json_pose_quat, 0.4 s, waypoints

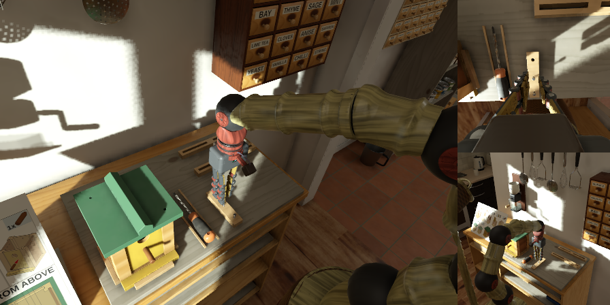R 469 -22 87, -1 0 -100, -23 -97 0, 22. Base. Camera 169 435 739, 41 -62 -67, -78 -62 10
{"arm": {"position": [0.469, -0.022, 0.087], "rotation": [0.001, 0.993, -0.115, -0.004], "gripper": 0.022}, "base": [0.000, 0.000, 0.000]}

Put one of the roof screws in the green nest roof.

{"arm": {"position": [0.470, -0.021, 0.058], "rotation": [-0.001, 0.993, -0.119, -0.002], "gripper": 0.008}}
